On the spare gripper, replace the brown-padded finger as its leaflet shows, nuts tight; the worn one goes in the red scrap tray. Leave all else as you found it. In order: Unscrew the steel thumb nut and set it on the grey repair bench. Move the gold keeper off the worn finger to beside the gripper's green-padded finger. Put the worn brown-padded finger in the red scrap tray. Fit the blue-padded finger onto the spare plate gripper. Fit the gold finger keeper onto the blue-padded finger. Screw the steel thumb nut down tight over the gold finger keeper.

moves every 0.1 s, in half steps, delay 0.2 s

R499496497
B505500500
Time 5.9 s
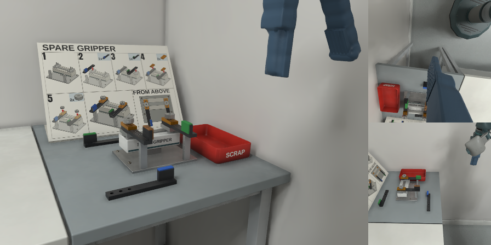C515 R525509334500600499407500462090e480388272

B517500500
B529500500
B532500500
B524500500
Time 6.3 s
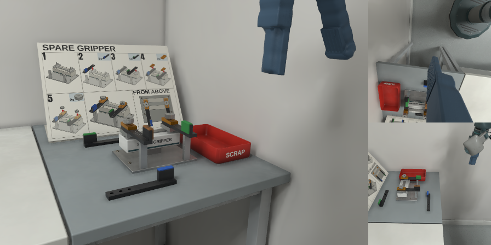C515 R522508339500600500407499462090e478388278

hold
hold
hold
hold
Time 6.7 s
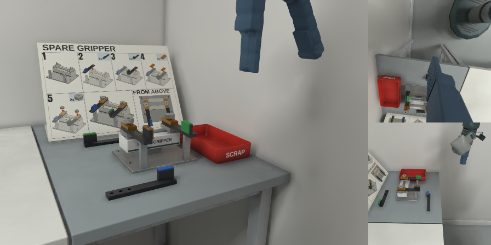C515 R520509345500600499407499462090e475388283

hold
hold
hold
hold
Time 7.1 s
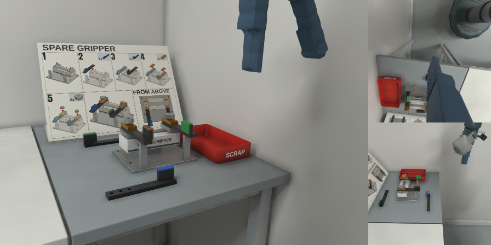C515 R520509346500600499407499462090e476388284

R490502510500518500465
R477508529502538501500
R462514552501564503500
R450518566503586504500
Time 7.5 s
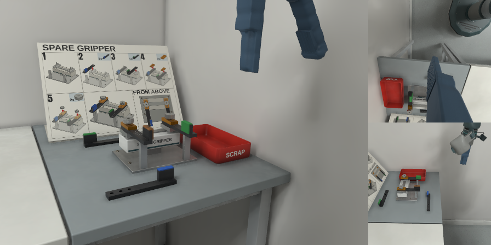C515 R518510349499600499403499475090e475389285

R445522575504598505500
R444522577504600505500
R444522577504600505500
R444522577504600505500
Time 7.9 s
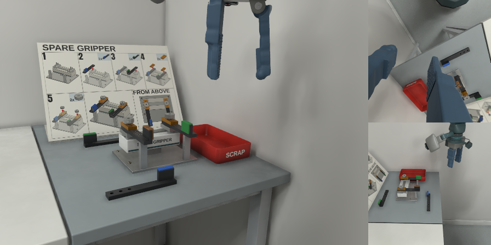C515 R507515365497600501410497543055e473394295

R447522576505600503500
R447522576505600503500
R446520578506600501500
R446520578504600500500
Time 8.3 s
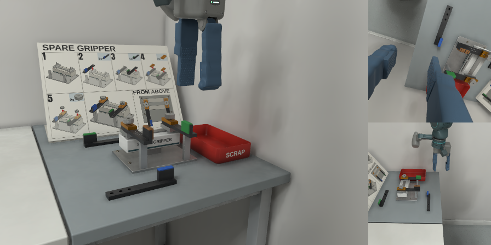C515 R496520382498600505463495593055e470400306

R447522576505600498500
R447522576505600498500
R447520576505600498500
R448522574504600497500
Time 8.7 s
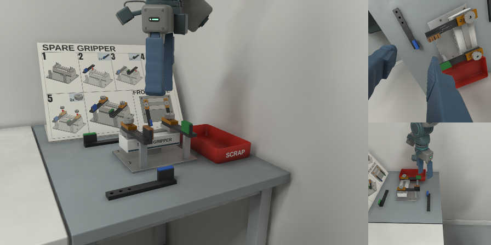C515 R484525399504600507536492593055e463409316

R446522573504600497500
R448520570505594498500
R460514553505574498500
R475510534503552499500
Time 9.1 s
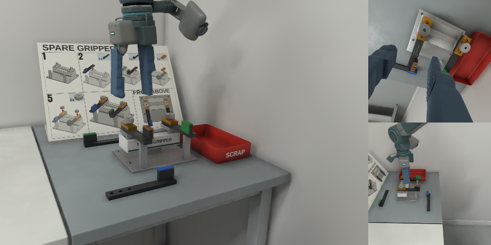C515 R473531416510599504589489545055e456423328

R487502516503526499500
R496498503500508500500
hold
hold
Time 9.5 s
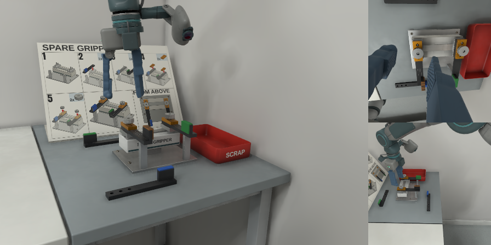C515 R470532421512599502597488521055e454430332

hold
hold
R498496495
R497494494
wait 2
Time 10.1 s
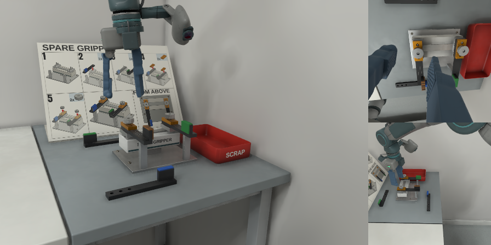C515 R470532420512599502597488522055e454430332

hold
R500512496501500498481
R499528493
R498546492
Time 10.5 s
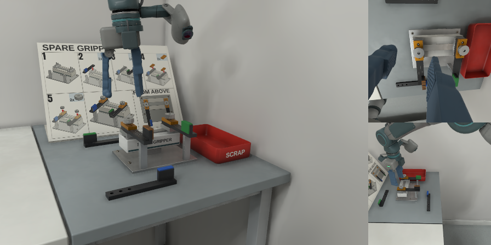C515 R470532420512599502597488522055e454430332

R499552493
R499550493
R498538495502502501500
R494524494
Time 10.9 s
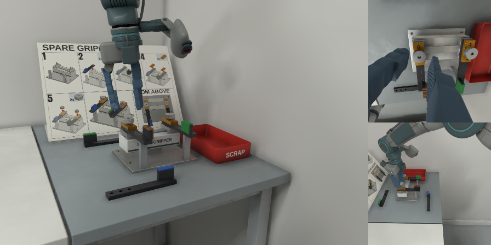C515 R470543419512599502597487522036e454434334

R493512496
hold
R497498496500500500464
hold
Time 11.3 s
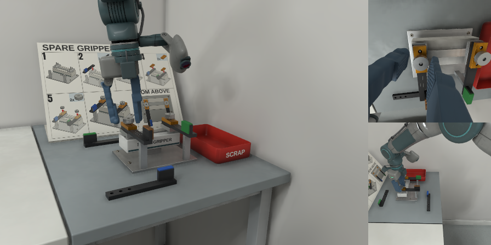C515 R469548419512599503597488521036e454436335

hold
hold
R501496498500496500500
R500496500500480500500
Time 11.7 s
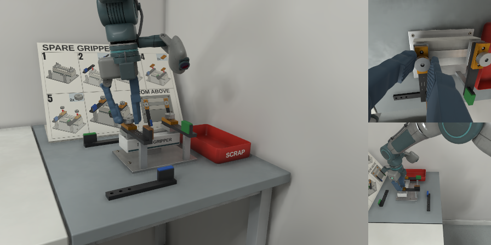C515 R468548419512599503597488521024e453436335

R499496502501458498500
R495496504501426498500
R493496508501400498500
R492496507501390498500
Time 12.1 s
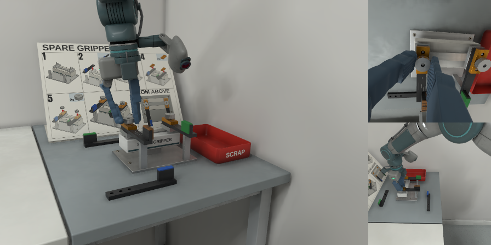C515 R468548420511599505590488542024e454435334

R488496505501388498500
R487496502503388499500
R487496500503388499500
R488496498503388499500
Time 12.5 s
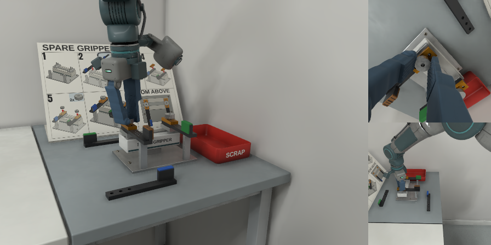C515 R466548421504599511531488595024e455433333

R488496493501386498500
R489496492501386498500
R490496490502388501500
R492496486500388500500
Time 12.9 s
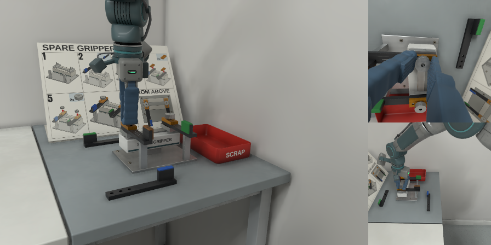C515 R463548421494599510449488586024e457434334

R493496485500388500500
R495496484500386500500
R498496483500386500500
R502496483500388500500
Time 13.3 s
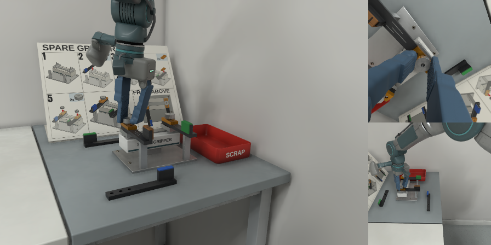C515 R462548419488599503403488520024e458437335

R504496484501388498500
R508496486501388498500
R509496487499388497500
R511496488499388497500
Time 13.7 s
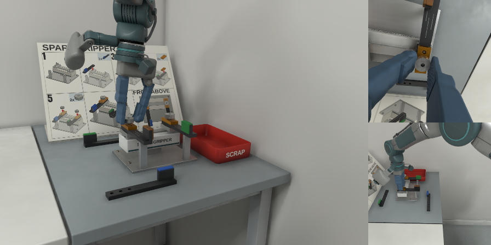C515 R462548416490599493421488440024e458441336

R512496491499388497500
R513496493501388498500
R514496496501388498500
R513496500501388498500
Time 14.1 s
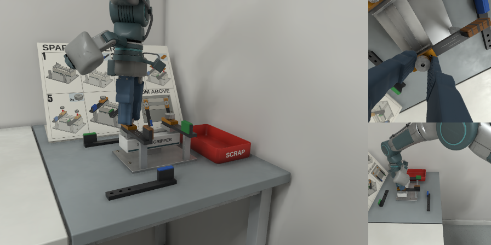C515 R465548415499599488492488401024e456442337

R512496502501388498500
R511496506502388496500
R508496507502392496500
R506496506501414498500
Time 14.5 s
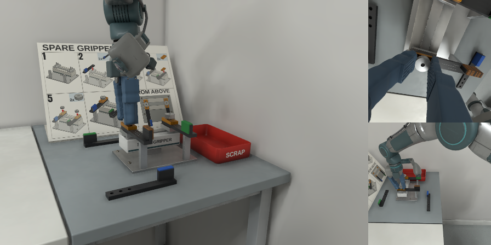C515 R467548416508599491569488428024e454440336

R503496504501442498500
R502496501501470498500
hold
hold
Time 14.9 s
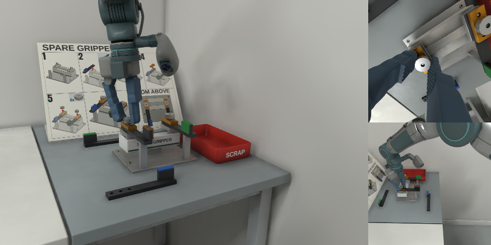C515 R468548417511599497596488476024e454438335

R505496496501502498516
R509496496501504498500
R509496491501520498500
R507496488500544500500
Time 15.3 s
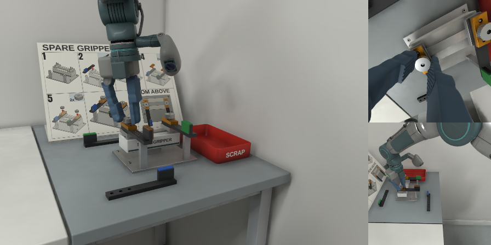C515 R468548417512599498597488478025e454438335

R494496485500574500500
R489498483500600500500
R484498484500612500500
R483496486499612502500
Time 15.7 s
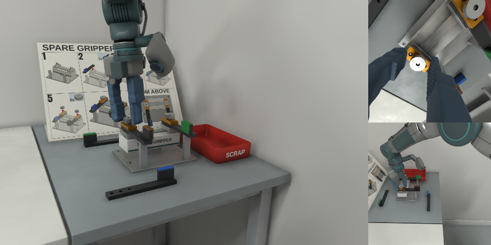C515 R469548415509599492573488433040e455439336

R482498488499612502500
R481498492499612502500
R480498498501612503500
R478496502502612501500
